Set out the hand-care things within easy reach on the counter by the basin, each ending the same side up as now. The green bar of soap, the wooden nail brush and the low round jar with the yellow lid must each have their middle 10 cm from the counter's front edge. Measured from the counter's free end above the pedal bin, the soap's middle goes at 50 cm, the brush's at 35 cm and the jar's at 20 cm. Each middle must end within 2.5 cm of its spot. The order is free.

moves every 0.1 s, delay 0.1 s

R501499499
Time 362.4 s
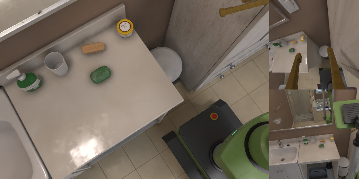C575 R574675362449580531576525560096e648599204

R496502498501499500500
R487507496502497499500
R475513494503494499500
R465519493504492498500
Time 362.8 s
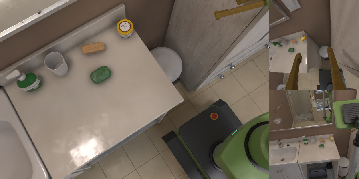C575 R568679361449580531573522564096e651598207

R459523495505492498500
R456525498505491498500
R456526502505491498500
R456526506505492499500
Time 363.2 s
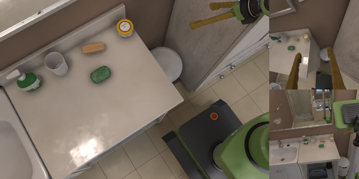C575 R549690361448580531565514574096e653593223

R457525507505492499500
R457525509504492499500
R457526510504492498500
R457526511504493498500
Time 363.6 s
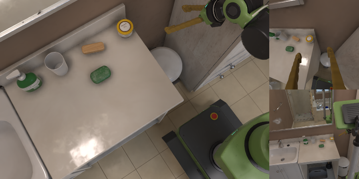C575 R529702366447579530556506582096e642588243

R458526511503494499500
R459527511503494499500
R460529512502495499500
R460530512502496499500
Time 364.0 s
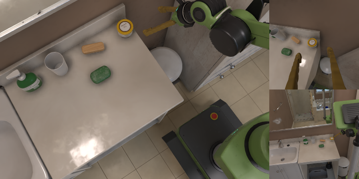C575 R510715371446579529549501587096e626588263

R462531513
R466531512
R474528511
R482521507500499500500
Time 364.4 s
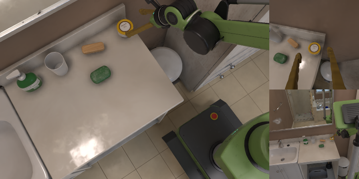C575 R495729377446579529548500588096e609592279

R490512503
R497503501
hold
hold
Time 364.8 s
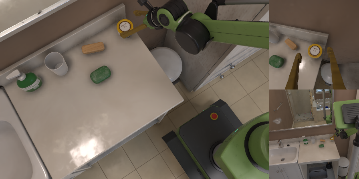C575 R493733379446579529547500588096e605594282

hold
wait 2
R501498499
R501497498
hold
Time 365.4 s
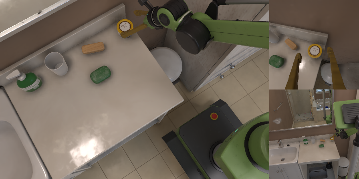C575 R493732378446579529547500588096e605593282

hold
R500500500
R497506502
R493514504
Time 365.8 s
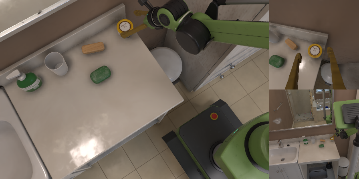C575 R492734379446579529547500588096e604594283

R488523506
R487528506
R489524505
R493516503
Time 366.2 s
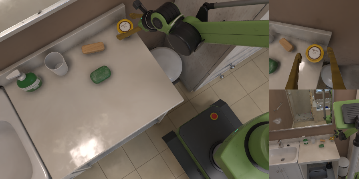C575 R487745382446579529547500588096e595599291

R497506501
hold
R501498499
R501499499500500500460
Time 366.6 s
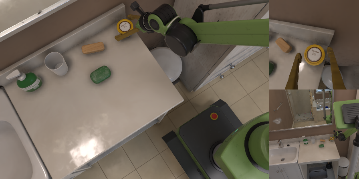C575 R486747382446579529547500588096e593600293

R501499499500500500460
R501498499500500500460
R500498499500500500460
R500499499500500500460
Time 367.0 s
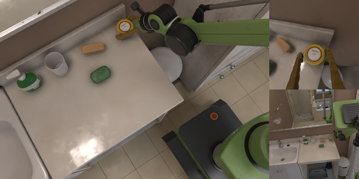C575 R486747382446579529547500588076e593600293

R500499499500500500460
R500499499500500500490
R500499499500500500490
R501498499500500500490
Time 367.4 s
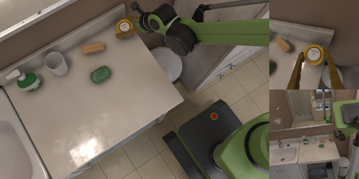C575 R486747382446579529547500588074e593600293

R501490496
R501482494
R501478492
R500480493
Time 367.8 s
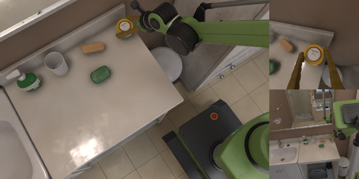C575 R487741380446579529547500588074e597598289

R500487495
hold
hold
hold
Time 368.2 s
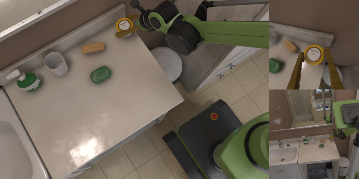C575 R486738379446579529547500588074e599597287

R501498499
R501498494
R502498485500498500500
R503498472500495500500
R504498460500492501500
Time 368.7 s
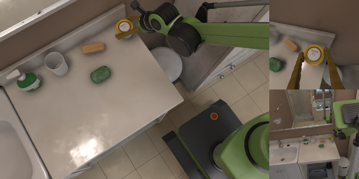C575 R487738375445579528545500589074e600595284

R504498452500489501500
R504499449500487500500
R504499448500486500500
R504498447499485500500
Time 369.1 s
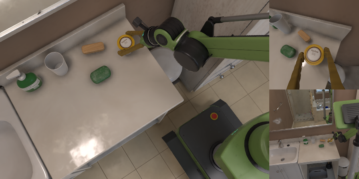C575 R488738354441579519530499595074e605592277

R504498447499485500500
R504498447499484500500
R504499447499484500500
R504499447499485500500
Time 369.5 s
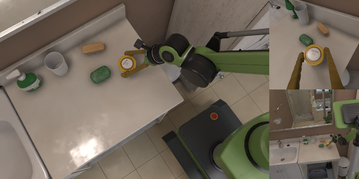C575 R489738331439579505508499600074e610590270

R504499446499485500500
R505501447500486500500
R504506452499488500500
R504513457499490500500
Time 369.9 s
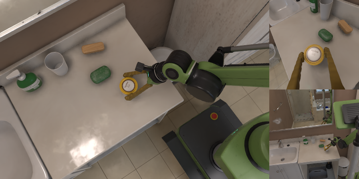C575 R491739309439579493488499599074e612589266

R502517470499493500500
R501516485
R501511496499499499522
R500504499
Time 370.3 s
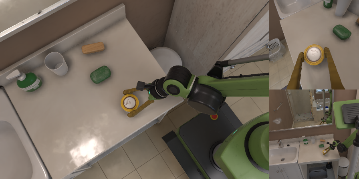C575 R491746298439578488480500598074e605591268

R501500499
hold
hold
hold
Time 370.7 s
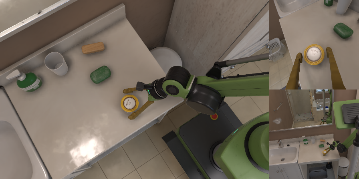C575 R491747298440579487480500598096e605591268

hold
hold
R498489499
R495479500
R490472509
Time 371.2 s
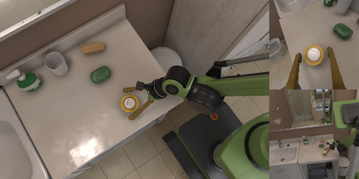C575 R491744299440579487480500598096e609590266

R482472522
R479482535500500501500
R477493543500500502491
R476500547
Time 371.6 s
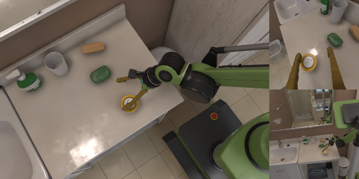C575 R483735310440579487479501598096e608591269

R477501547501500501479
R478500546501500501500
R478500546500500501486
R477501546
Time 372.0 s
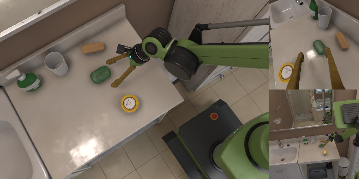C575 R473736332439578486479500598072e597595280

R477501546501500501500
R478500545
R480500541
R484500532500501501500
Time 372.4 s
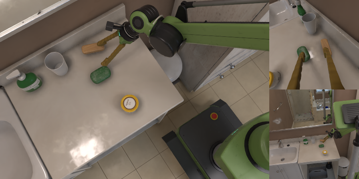C575 R463736352438577486478500598070e588602291

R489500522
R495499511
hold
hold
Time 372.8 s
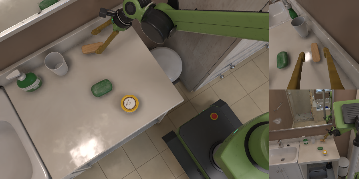C575 R459737361438577486479501598070e586604295

hold
R497506498
R493514497501500500486
R488523497
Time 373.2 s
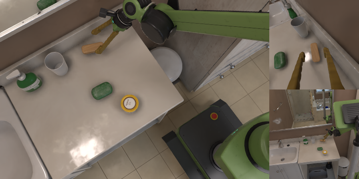C575 R458739360437577486479500598070e584605296

R486527496
R488524496
R492515497
R497506499
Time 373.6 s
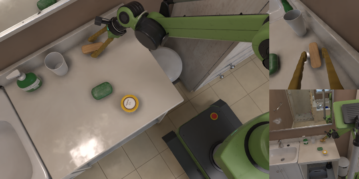C575 R453750359438577487479500598056e576611300

hold
hold
R500499499500500500460
R500499499500500500460
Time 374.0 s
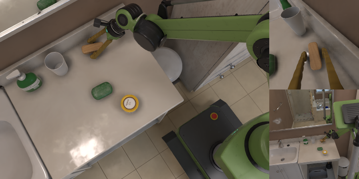C575 R452751359438577487479500598056e576611300

R500498499500500500460
R501498499500500500460
R501499499500500500460
R500499499500500500464
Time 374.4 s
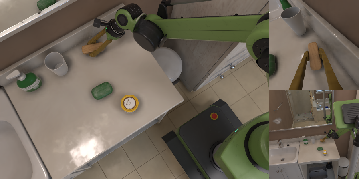C575 R452751359438577487479500598035e576611300

hold
hold
R500498499
R501490497
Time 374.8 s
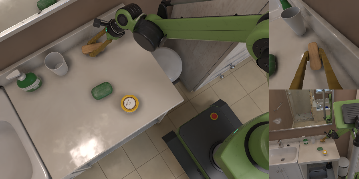C575 R452751359438577487479500598034e576611300

R501482494
R502478492
R501481493
R501488495
